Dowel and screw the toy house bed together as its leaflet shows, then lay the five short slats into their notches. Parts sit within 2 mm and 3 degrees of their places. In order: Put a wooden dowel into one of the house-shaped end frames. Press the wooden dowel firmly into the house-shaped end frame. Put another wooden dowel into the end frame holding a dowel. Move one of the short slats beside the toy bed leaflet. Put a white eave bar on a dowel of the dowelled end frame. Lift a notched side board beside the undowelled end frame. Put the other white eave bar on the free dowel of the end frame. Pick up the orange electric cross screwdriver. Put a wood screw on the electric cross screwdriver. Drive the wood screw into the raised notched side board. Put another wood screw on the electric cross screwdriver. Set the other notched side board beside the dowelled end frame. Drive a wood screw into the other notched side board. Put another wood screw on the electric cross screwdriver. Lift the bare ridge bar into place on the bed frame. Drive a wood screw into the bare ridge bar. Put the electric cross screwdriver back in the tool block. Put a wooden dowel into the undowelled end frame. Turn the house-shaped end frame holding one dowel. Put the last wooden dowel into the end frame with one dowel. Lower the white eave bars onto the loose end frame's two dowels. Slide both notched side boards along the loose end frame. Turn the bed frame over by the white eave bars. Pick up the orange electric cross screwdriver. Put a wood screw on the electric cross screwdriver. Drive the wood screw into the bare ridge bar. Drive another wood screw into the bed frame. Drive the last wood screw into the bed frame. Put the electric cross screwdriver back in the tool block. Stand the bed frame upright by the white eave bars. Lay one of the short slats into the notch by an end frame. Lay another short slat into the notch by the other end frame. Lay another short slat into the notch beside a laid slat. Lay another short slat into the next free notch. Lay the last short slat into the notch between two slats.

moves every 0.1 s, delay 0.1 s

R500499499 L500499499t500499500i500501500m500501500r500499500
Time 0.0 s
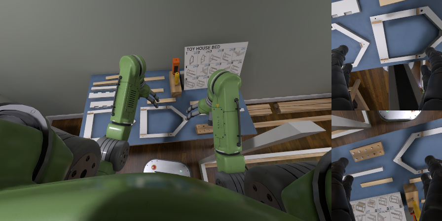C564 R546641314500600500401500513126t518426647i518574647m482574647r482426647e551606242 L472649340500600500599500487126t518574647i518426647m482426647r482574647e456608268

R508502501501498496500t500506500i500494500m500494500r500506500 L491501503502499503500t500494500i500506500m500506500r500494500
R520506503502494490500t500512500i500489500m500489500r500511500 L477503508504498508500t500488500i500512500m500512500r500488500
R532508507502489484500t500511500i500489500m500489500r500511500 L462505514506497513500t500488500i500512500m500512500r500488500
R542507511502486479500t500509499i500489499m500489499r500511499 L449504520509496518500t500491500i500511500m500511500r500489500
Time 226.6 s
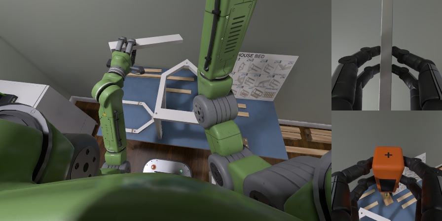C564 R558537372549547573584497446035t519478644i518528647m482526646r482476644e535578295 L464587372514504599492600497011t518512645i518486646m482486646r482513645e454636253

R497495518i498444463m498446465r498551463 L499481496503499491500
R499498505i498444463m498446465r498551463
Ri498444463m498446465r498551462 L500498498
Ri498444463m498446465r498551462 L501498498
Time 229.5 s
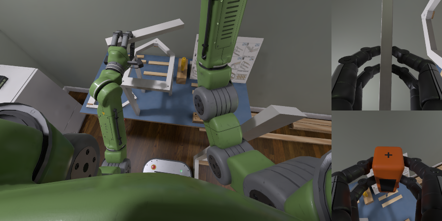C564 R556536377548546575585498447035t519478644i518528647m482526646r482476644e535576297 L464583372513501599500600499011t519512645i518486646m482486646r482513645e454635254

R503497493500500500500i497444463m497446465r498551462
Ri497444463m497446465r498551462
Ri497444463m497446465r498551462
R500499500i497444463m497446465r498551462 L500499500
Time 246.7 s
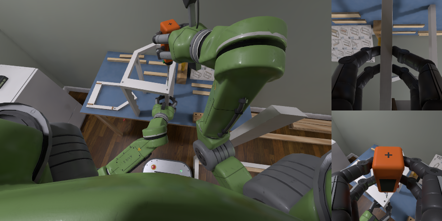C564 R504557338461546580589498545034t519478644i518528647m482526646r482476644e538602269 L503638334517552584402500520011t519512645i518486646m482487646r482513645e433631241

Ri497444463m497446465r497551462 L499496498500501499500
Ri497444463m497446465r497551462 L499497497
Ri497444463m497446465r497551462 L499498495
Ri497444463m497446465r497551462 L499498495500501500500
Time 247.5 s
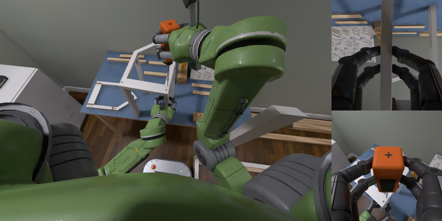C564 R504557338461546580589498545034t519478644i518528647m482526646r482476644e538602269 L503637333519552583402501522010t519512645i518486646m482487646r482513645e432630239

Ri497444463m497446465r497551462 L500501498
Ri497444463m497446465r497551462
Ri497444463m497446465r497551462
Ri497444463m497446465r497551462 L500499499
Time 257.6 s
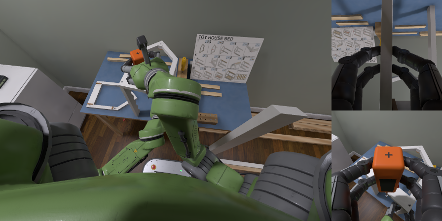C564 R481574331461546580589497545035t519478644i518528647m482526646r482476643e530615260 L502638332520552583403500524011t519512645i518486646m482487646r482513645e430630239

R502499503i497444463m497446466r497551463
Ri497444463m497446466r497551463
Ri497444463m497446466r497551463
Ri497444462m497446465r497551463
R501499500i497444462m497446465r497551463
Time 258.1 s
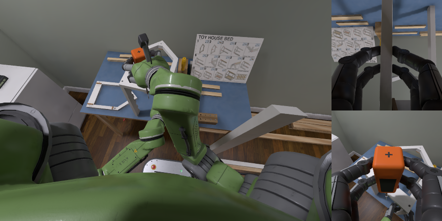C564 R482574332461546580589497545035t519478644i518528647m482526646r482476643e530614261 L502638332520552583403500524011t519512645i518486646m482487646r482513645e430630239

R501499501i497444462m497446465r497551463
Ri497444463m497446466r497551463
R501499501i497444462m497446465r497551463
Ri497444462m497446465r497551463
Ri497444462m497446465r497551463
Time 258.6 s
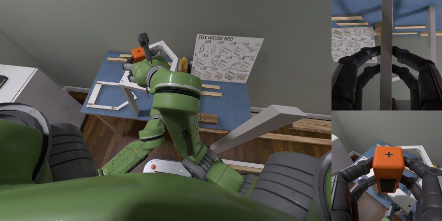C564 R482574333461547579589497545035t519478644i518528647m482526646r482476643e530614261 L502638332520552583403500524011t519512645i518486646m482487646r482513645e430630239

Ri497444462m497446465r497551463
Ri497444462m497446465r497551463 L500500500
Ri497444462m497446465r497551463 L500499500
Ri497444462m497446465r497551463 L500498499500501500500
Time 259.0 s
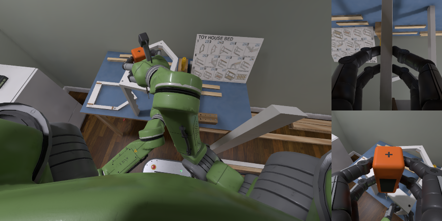C564 R482574333461547579589497545035t519478644i518528647m482526646r482476643e530614261 L502638332520552583403500524011t519512645i518486646m482487646r482513645e430630239

Ri497444462m497446465r497551463 L500498498500502500500
Ri497444462m497446465r497551463 L500498498500503500500
Ri497444462m497446465r497551463
Ri497444462m497446465r497551463 L500499499
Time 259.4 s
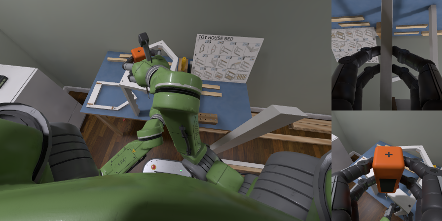C564 R482574333461547579589497545035t519478644i518528647m482526646r482476643e530614261 L502637332522553582404499527010t519512645i518486645m482487646r482513645e430629237

Ri497444462m497446465r497551463 L500501499
Ri497444462m497446465r497551463
Ri497444462m497446465r497551463 L500501499
Ri497444462m497446465r497551463
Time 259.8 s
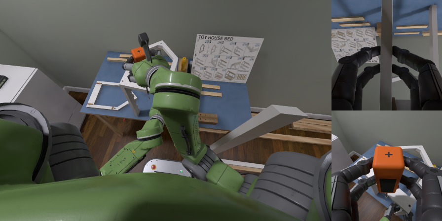C564 R482574333461547579589497545035t519478644i518528647m482526646r482476643e530614261 L502638332523552582404499527010t519512645i518486645m482487646r482513645e429629237

Ri497444462m497446465r497551463
Ri497444462m497446465r497551463 Lt499465478m500551455
R501499499i497444462m497446465r497551463
R500499498i497444462m497446465r497551463
R500499496i497444462m497446465r497551463
R500499495i497444462m497446465r497551463
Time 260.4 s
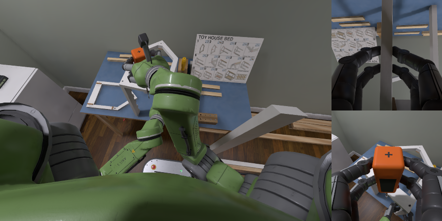C564 R482574332461546580589497545035t519478644i518528647m482526646r482476643e530614261 L502638332523552582404499527011t518513646i518486645m482487646r482513645e429629237

R499494495i497444462m497446465r497551463
R499485494i497444462m497446465r497551463
R499474494i497444462m497446465r497551463e485483510
R499465496i497444462m497446465r497551463
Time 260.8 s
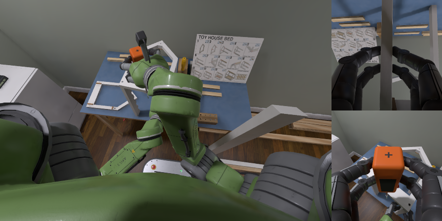C564 R481570330461546580589496545035t519478644i518528647m482527646r482476643e529613261 L502638332523552582404499527011t518513646i518486645m482487646r482513645e429629237

R503463498i497444462m497446465r497551463
R511468500i497444462m497446465r497551463
R521478501i497444462m497446465r497551463
R531491501i497444462m497446465r497551463
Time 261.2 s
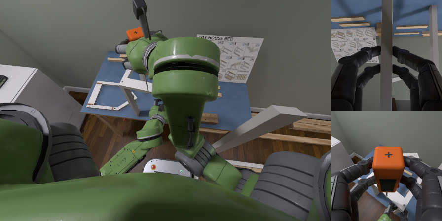C564 R486555330461546580589496545035t519478644i518528647m482527646r482476643e525601266 L502638332523552582404500527011t518513646i518486645m482487646r482513645e429629237

R535500502501500501500i497444462m497446465r497551463 L501501499500500500500
R533502502i497444462m497446465r497551463
R526501501i497444462m497446465r497551463e517504500
R520501501i497444462m497446465r497551463e512501500
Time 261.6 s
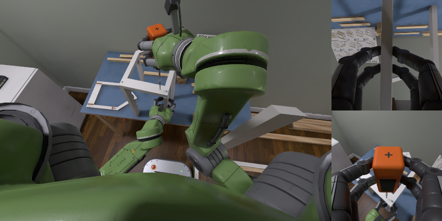C564 R499556331461545580589497546035t519478644i518528647m482527646r482476643e534602266 L502638332523552582404500527011t518513646i518486645m482487646r482513645e429629237

R513501500i497444462m497446465r497551463e508500500
R506499499i497444462m497446465r497551463
Ri497444462m497446465r497551463
Ri497444462m497446465r497551463
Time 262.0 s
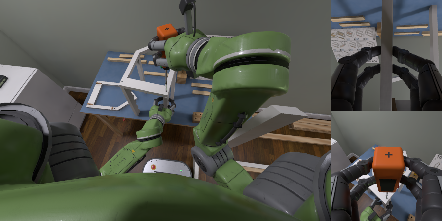C564 R502556331461545580589497545035t519478644i518528647m482527646r482476643e536602266 L502638332523552582404500527011t518513646i518486645m482487646r482513645e429629237

Ri497444462m497446465r497551463
R501500500i497444462m497446465r497551463
R501502500i497444462m497446465r497551463
R501504499i497444462m497446465r497551463
R501505499i497444462m497446465r497551463
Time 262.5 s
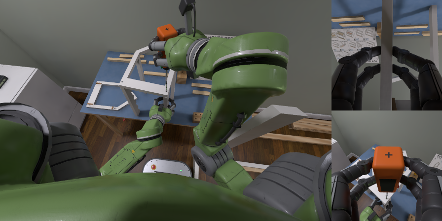C564 R502557332461545580589497545035t519478644i518528647m482527646r482476643e536603266 L502638332523552582404500527011t518513646i518486645m482487646r482513645e429629237

R501507499i497444462m497446465r497551463
R501508499i497444462m497446465r497551463
R500508499i497444462m497446465r497551463
R500507499i497444462m497446465r497551463
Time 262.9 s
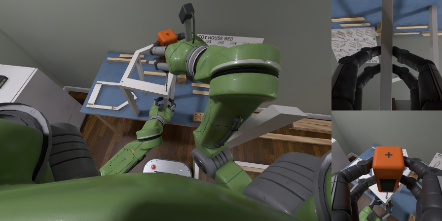C564 R502561332461545580589497545035t519478644i518528647m482527646r482476643e537607264 L502638332523552582404500527011t518513646i518486645m482487646r482513645e429629237

R500506499i497444462m497446465r497551463 L501500500
R501506499i497444462m497446465r497551463
R501506500i497444462m497446465r497551463
R500506501i497444462m497446465r497551463 L500500500
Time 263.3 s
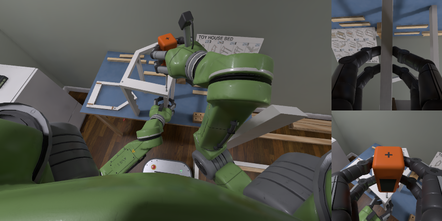C564 R503563331461545580589497545035t519478644i518528647m482527646r482476643e538608263 L502638332523552582404500527011t518513646i518486645m482487646r482513645e429629237

R500507501499500499500i497444462m497446465r497551463
R500509502i497444462m497446465r497551463 L500501501
Ri497444462m497446465r497551463 L500501502500499500500
R500507503i497444462m497446465r497551463 L500500501
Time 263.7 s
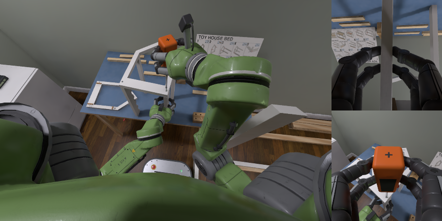C564 R503563332460544581589497545035t519478644i518528647m482527646r482476643e538610263 L502638332523552582404499527011t518513646i518486645m482487646r482513645e429629237

Ri497444462m497446465r497551463 Lt500464477i500551454
Ri497444463m497446466r497551464
Ri497444462m497446466r497551464
R499508502i497444462m497446466r497551464
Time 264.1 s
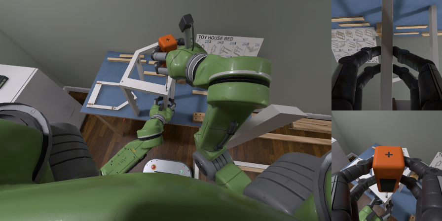C564 R503563332460544580589497546035t519478644i518528647m482527646r482476643e539610263 L502638332522553582404499526011t518513646i518486645m482487646r482513645e430629238

Ri497444462m497446465r498551464
Ri497444462m497446465r498551464 L500500500500499499500
R500507503i497444462m497446465r498551464
Ri497444462m497446466r498551464 L500500501500499500500
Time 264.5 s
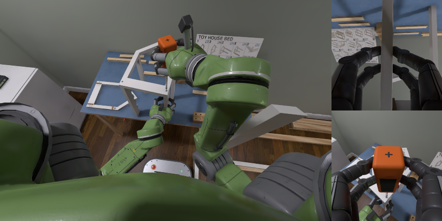C564 R502564332460544580589497546035t519478644i518528647m482527646r482476643e539610263 L502638332522552582403500526011t518513646i518487645m482487646r482513645e430629238

R500507503i497444462m497446466r498551464
Ri497444462m497446466r498551464
Ri497444462m497446465r498551464
Ri497444462m497446465r498551464 L500501500
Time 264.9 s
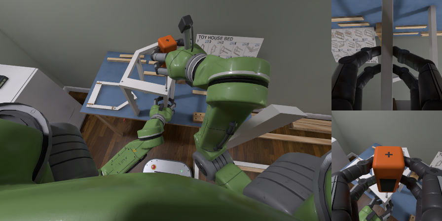C564 R502564332460544580589497546035t519478644i518528647m482527646r482476643e539610263 L502638332521553582403499525011t518513646i518487645m482487646r482513645e430629238

Ri497444462m497446465r498551464
R500506502i497444462m497446466r498551464
Ri497444462m497446466r498551464
Ri497444462m497446466r498551464
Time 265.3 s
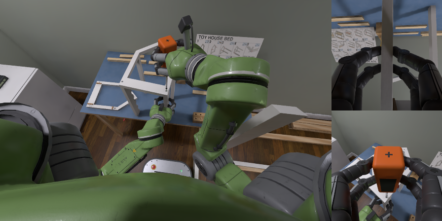C564 R502564332460544580589497546035t519478644i518528647m482527646r482476643e539610263 L502638332521552582403499526011t518513646i518487645m482487646r482513645e430629238

Ri497444462m497446465r498551464
R500506502i497444462m497446465r498551464
R500507502i497444462m497446466r498551464 L500500500500499500500
R500508502i497444462m497446466r498551464 L500500500500498500500
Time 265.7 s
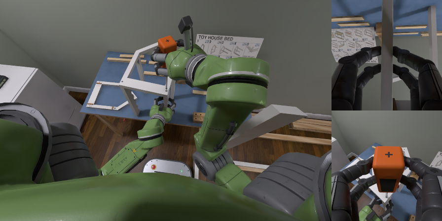C564 R502564332460544580589497546035t519478644i518528647m482527646r482476643e539610263 L502638332521553582403499525011t518513646i518487645m482487646r482513645e430629238

R500509503i497444462m497446466r498551464
R500510503i498444462m497446465r498551464 L500501500500498499500t500463475i500550455
R500511504t499536480i500444461m500446463r500550469
hold
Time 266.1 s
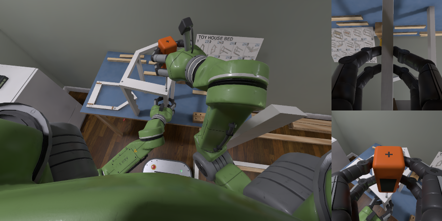C564 R502565332460544580589497546034t519478644i518528647m482527646r482476643e539611263 L502638332520552583403500523010t518513646i518487645m482487646r482513645e430630239

R500511504 L500500501500499500500
hold
R500511504
hold
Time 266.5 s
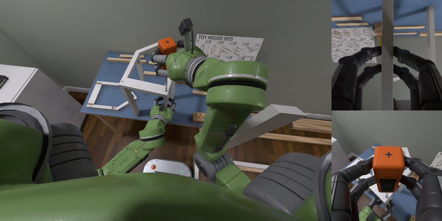C564 R502565332460544580589497546034t519478644i518528647m482527646r482476643e539611263 L502638332519552583403499523010t518513646i518487645m482487646r482513645e430630239

L500500500500498499500
R500511504
hold
Li500550457
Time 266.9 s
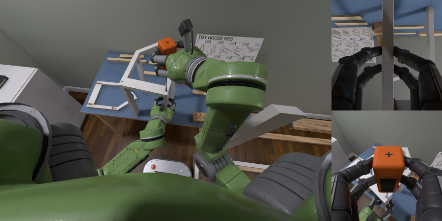C564 R502565332460544580589497546034t519478644i518528647m482527646r482476643e539612262 L502638332519552583402499522010t518514646i518487645m482487645r482513645e430630240

R500511504
hold
hold
R500511504 L500500500500498499500
